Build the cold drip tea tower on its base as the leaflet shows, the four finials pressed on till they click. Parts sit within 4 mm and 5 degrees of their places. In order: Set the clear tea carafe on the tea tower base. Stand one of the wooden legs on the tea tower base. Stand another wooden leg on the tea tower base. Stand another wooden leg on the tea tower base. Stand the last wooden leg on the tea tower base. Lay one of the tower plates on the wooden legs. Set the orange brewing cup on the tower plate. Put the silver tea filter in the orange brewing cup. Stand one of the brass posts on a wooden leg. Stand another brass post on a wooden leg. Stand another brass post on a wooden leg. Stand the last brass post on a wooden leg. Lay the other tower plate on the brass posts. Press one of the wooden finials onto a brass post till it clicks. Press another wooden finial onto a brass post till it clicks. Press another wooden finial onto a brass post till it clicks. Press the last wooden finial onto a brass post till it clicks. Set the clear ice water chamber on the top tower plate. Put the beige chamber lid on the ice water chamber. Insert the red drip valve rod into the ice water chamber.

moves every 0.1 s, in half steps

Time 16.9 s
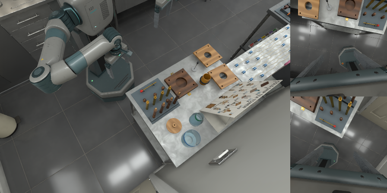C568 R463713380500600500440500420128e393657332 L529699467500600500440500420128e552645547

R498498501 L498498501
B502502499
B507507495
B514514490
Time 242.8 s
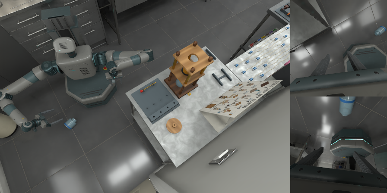C568 R298878357552564556427500568127e206819380 L441821411500600500403500475073e507779457

R478598485
R475620480
R471632480500498500500e523544479
R471636478e528546476
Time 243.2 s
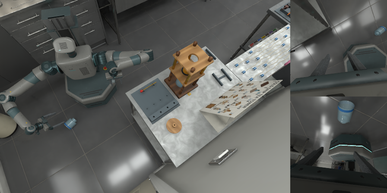C568 R294894354552564557426499567127e208825378 L441821411500600500403500475073e507779457

R469638477498496502500e532550474
R469640477e536556473
R469638477e540560474
R469638477498498502500e547564470
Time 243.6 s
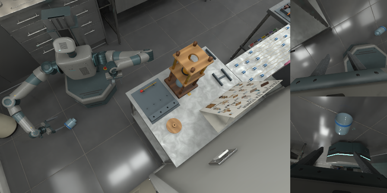C568 R289919349550564558425499566127e214834373 L441821411500600500403500475073e507779457

R471636478498498500500e550568473
R473626480
R476612482498498502500
R482584487
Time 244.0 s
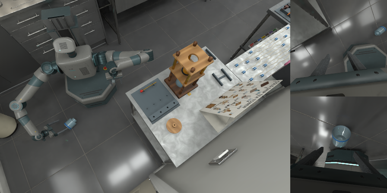C568 R285938346550563559424500565127e222845369 L441821411500600500403500475073e507779457

R487558492498498502500
R491534495
R494520497
hold
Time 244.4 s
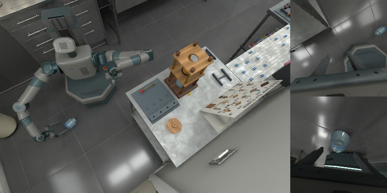C568 R283946345549564559423500564127e226850368 L441821411500600500403500475073e507779457

hold
R500500500
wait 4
R500498498
hold
hold
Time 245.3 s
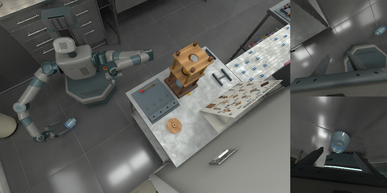C568 R283946345549564559423500564127e226850368 L441821411500600500403500475073e507779457

hold
hold
R505512507
R512528516
R524558532
